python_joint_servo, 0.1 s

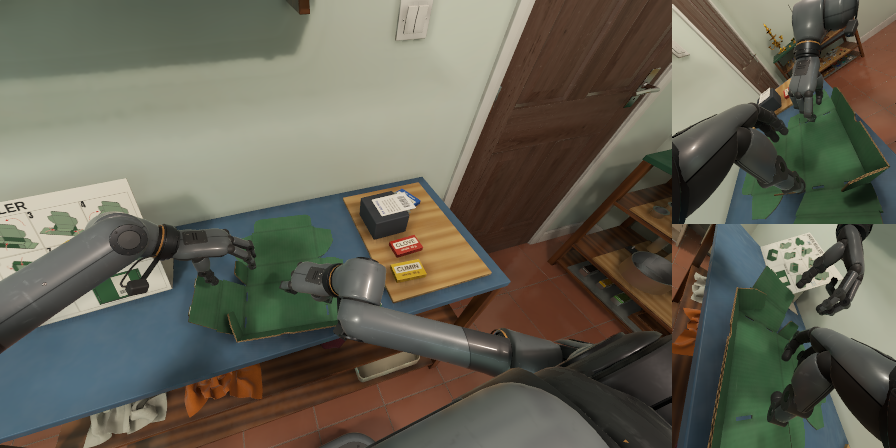R joints 0 43 -44 127 9 -50 9, 456 -90 854, 28 -6 -96, 65 75 15, 31, tips 17 14 114, 27 78 112, 6 44 75, -13 40 66. L joints 46 58 -53 109 98 -50 -39, 523 56 936, 2 -17 -99, -9 98 -17, 68, tips 17 -3 125, 27 -88 125, 6 -87 125, -13 -40 66. Torso joints 692. Base. Camera 123 -30 1447, 64 -25 -73, -37 -93 0
right.servo_j([0.002, 0.756, -0.770, 2.223, 0.152, -0.877, 0.165])
right.gripper.move(0.031)
right.move_thumb(0.017, 0.014, 0.114)
right.move_index(0.027, 0.078, 0.112)
right.move_middle(0.006, 0.044, 0.075)
right.move_ring(-0.013, 0.040, 0.066)
left.servo_j([0.801, 1.006, -0.923, 1.908, 1.709, -0.878, -0.680])
left.gripper.move(0.068)
left.move_thumb(0.017, -0.003, 0.125)
left.move_index(0.027, -0.088, 0.125)
left.move_middle(0.006, -0.087, 0.125)
left.move_ring(-0.013, -0.040, 0.066)
torso.move(0.692)
base.move(0.000, 0.000, 0.000)

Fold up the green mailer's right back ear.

right.servo_j([-0.245, 0.619, -0.737, 2.259, -0.196, -0.863, 0.345])
right.gripper.move(0.030)
right.move_thumb(0.017, 0.015, 0.108)
right.move_index(0.027, 0.078, 0.108)
right.move_middle(0.006, 0.045, 0.075)
right.move_ring(-0.013, 0.040, 0.067)
left.servo_j([0.800, 1.003, -0.931, 1.916, 1.692, -0.871, -0.682])
left.gripper.move(0.059)
left.move_thumb(0.017, -0.006, 0.123)
left.move_index(0.026, -0.078, 0.125)
left.move_middle(0.006, -0.082, 0.125)
left.move_ring(-0.013, -0.040, 0.067)
